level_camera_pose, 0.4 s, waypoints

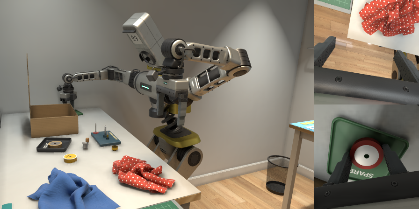R -538 459 1671, 0 100 0, 32 0 95, 57. L 51 229 823, 0 100 0, -50 0 87, 110. Base. Camera 477, 1 23 97, 100 -5 0
R365615668500600500532500595057 L513557456500600500450500587110 B500500500

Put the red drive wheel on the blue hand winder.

R367608666500600500534500594047
